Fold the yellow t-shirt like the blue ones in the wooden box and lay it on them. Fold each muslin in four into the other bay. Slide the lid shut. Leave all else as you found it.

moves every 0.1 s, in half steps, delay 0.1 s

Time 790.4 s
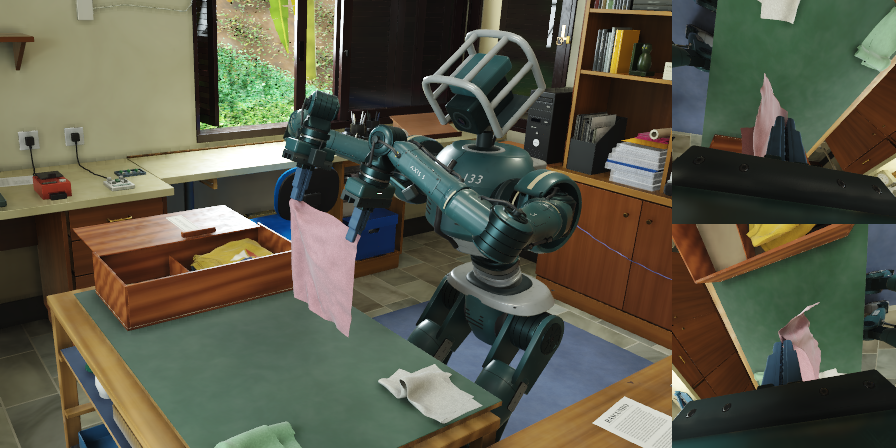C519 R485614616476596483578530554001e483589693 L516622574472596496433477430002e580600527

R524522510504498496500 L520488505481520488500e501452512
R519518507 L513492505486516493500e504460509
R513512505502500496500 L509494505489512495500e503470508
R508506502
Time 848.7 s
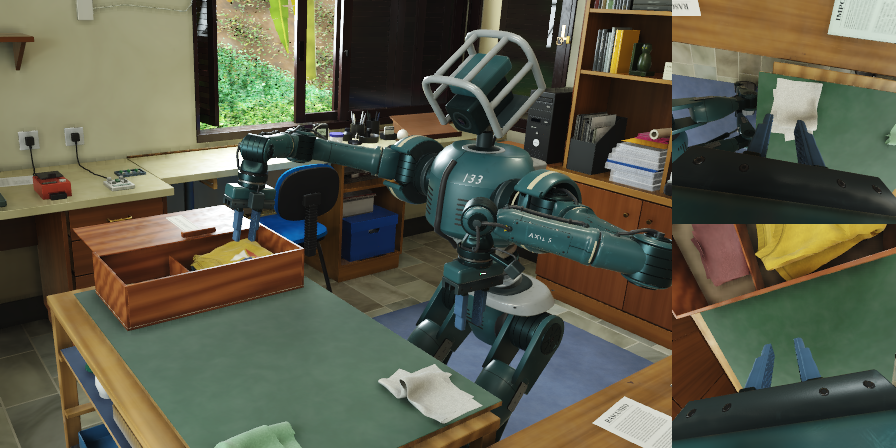C519 R458641616489599493583513554029e481598691 L571649534500600500414500449031e644606517

R584500457 L503506499
R584500457502498496500 L501506498
R584500457503498495500 L501506498500498500500
R585502456 L504508497
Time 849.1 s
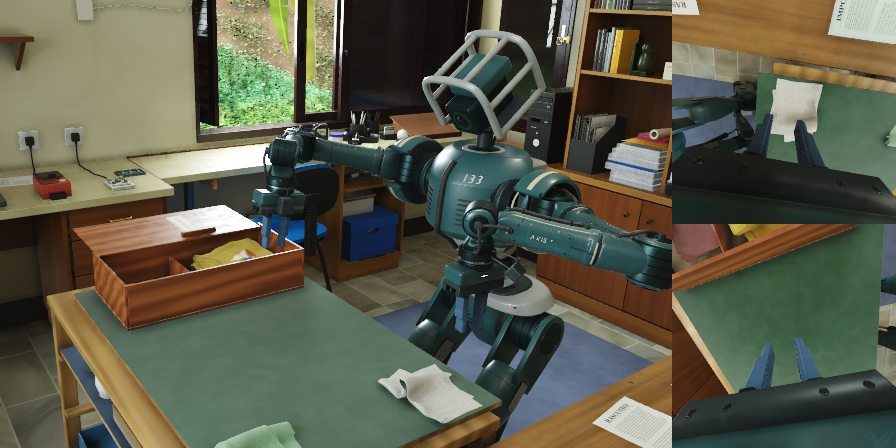C519 R476641607491599495583511554029e481596683 L571650534500600500414499449031e644607517

R586506454502500496500e506490447 L504508497500498500500
R588508455502498496500 L504506497
R589510453502498496500 L502506496500498500500
R589512453500498496500 L504508497
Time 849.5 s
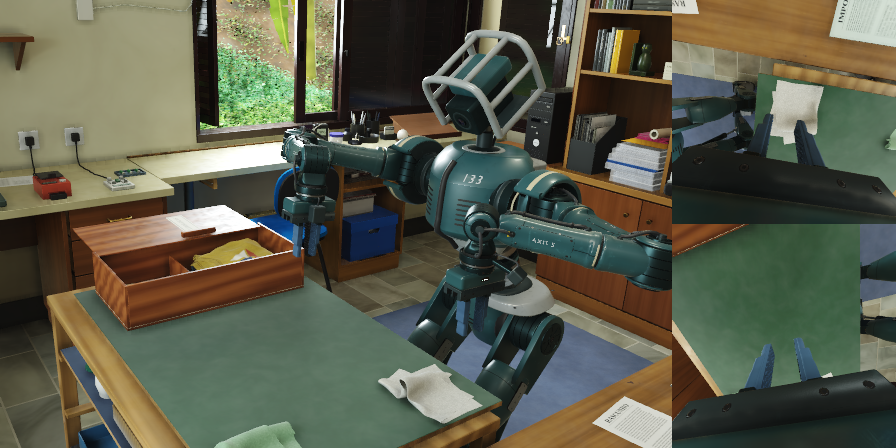C519 R495642597493600496583508555029e483595670 L572652533500600500415500447031e645607517

R589514453500498496500 L504510497
R588518455e522496435 L504510497499498502500
R586520454502498496500 L504512496
R585520456 L504512496500498500500
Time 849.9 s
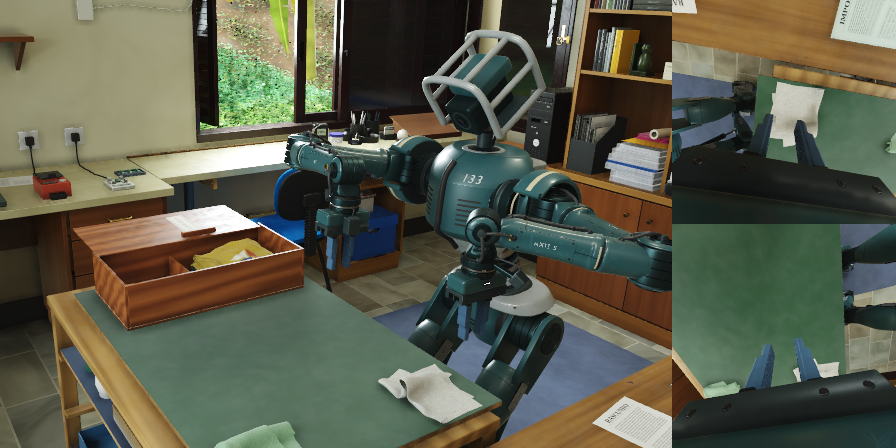C519 R514645587495600497583506556029e487595655 L573654533499600499416499446031e647608518

R584524457 L504512497500498500500
R579526459501498498500 L504514497
R576526460 L504516497499498502500
R573528463 L504518497
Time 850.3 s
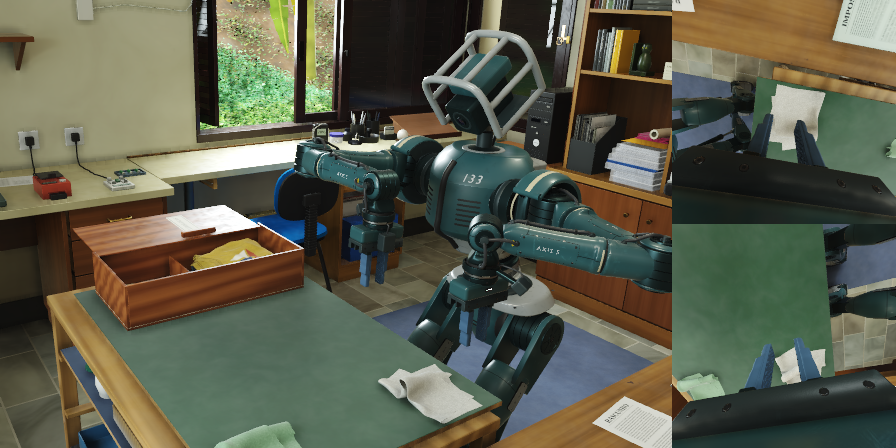C519 R532650578497600498582504557029e495597641 L574657532499600499416499445031e648609518

R569530465e539510450 L504520497500498500500
R564536467499500497500e540512453 L504524496500498500500
R560542470 L506532496499498502500
R556556472 L505544498499498502500
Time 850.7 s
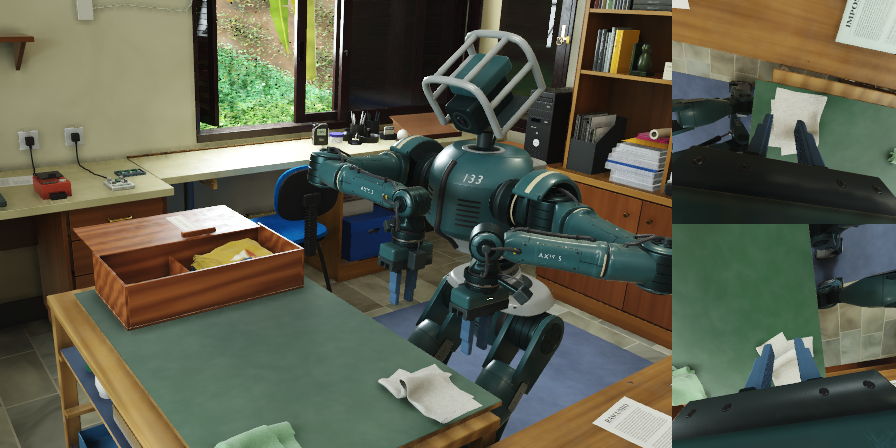C519 R545656571497600499582503557029e502599632 L574661531499600499417498444031e649609519

R551568474 L504554500497498501500
R545574478 L504558500
R536570482 L504554500499498502500
R527556487 L503544499
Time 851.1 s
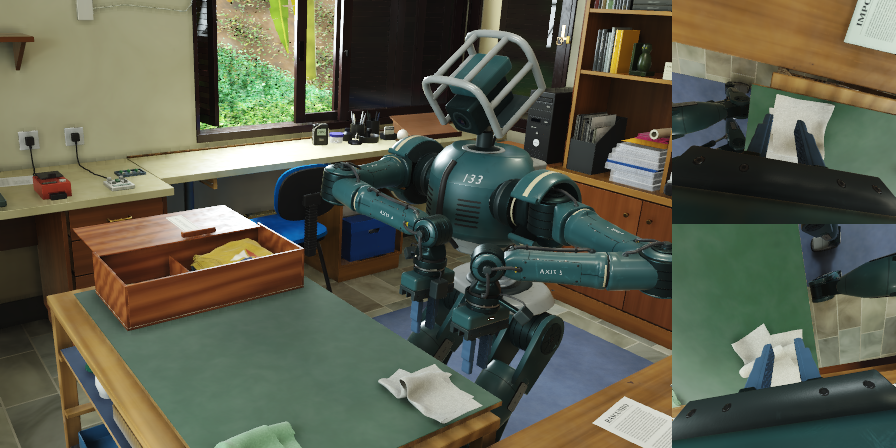C519 R557672565498600499582503557029e512609623 L575673531498600498418497443031e651612519

R521540490 L503532499
R512522495 L501518498
hold
L500500500
